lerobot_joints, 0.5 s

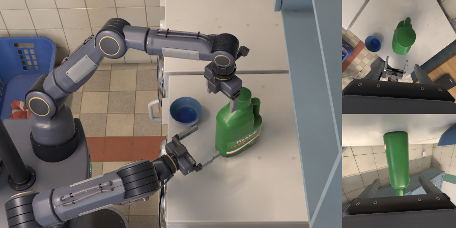R joints -15 74 9 104 -14 -76 -25, 557 121 132, 82 56 2, -56 83 0, 110. L joints -13 47 1 43 -20 95 -125, 605 156 323, -1 0 -100, 66 -75 0, 86. Torso joints 583. Camera 519 -836 1719, -4 56 -83, 100 1 -4
{"right_j1.pos": -15.0, "right_j2.pos": 73.7, "right_j3.pos": 8.8, "right_j4.pos": 104.5, "right_j5.pos": -14.1, "right_j6.pos": -75.8, "right_j7.pos": -24.6, "right_grip.pos": 100, "left_j1.pos": -13.4, "left_j2.pos": 46.9, "left_j3.pos": 0.9, "left_j4.pos": 43.0, "left_j5.pos": -20.1, "left_j6.pos": 95.0, "left_j7.pos": -125.3, "left_grip.pos": 78, "t1.pos": 583.3}

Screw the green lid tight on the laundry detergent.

{"done": true}
